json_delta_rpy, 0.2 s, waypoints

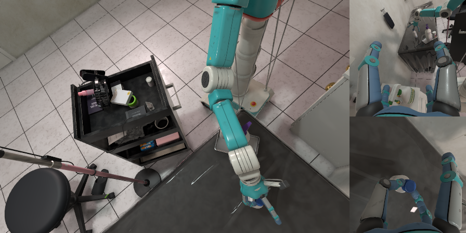R 456 -715 936, 54 -19 -82, -32 -95 1, 20, tips 0 -16 122, 85 0 117, 0 18 122, -85 0 117. L 393 88 1245, 20 -89 -41, -89 -34 30, 126, tips 0 73 123, 73 0 123, 0 -73 123, -73 0 123. Camera 328 -808 1677, -38 19 -91, 75 64 -18

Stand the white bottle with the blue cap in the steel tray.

{"right": {"position": {"x": -10.0, "y": 2.8, "z": 14.6}, "rotation": {"roll": 0.0, "pitch": 0.0, "yaw": 1.0}, "grip": 0.05, "thumb": {"thumb_x": 0.0, "thumb_y": 16.3, "thumb_z": -9.3}, "index": {"index_x": -6.0, "index_y": 0.0, "index_z": 3.0}, "middle": {"middle_x": 0.0, "middle_y": -23.3, "middle_z": -14.3}, "ring": {"ring_x": 6.0, "ring_y": 0.0, "ring_z": 3.0}}, "left": {"position": {"x": -0.5, "y": 0.2, "z": 0.2}, "rotation": {"roll": 0.0, "pitch": -0.1, "yaw": 0.0}}}
